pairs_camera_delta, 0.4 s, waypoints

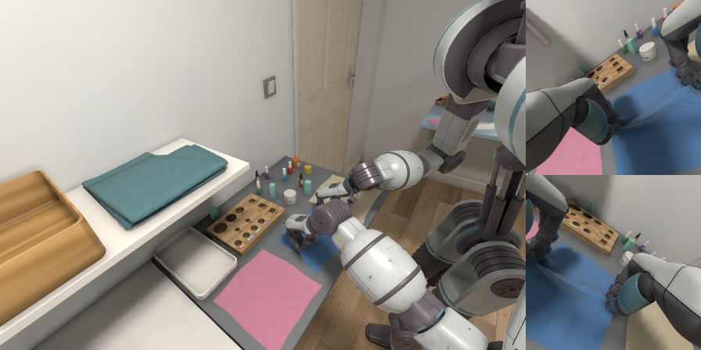R 258 156 989, 7 82 57, -75 -33 57, 0, tips 23 44 154, 30 62 155, 11 61 155. L 132 245 880, 7 81 58, 75 34 -57, 0, tips 21 -43 152, 30 -57 153, 9 -58 153. Base. Camera 755, -9 -82 -57

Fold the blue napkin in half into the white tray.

R: position x=-4 y=-25 z=-17 rotation rx=+1.1 ry=-1.0 rz=+0.4 thumb thumb_x=+4 thumb_y=+43 thumb_z=-20 index index_x=-3 index_y=-26 index_z=-13 middle middle_x=-4 middle_y=-14 middle_z=-8 | L: position x=-4 y=-27 z=-18 rotation rx=+1.0 ry=-1.2 rz=+0.7 thumb thumb_x=+5 thumb_y=-35 thumb_z=-15 index index_x=-2 index_y=+21 index_z=-11 middle middle_x=-1 middle_y=+10 middle_z=-6 | base forward=+0 left=+0 turn_left=+0.0
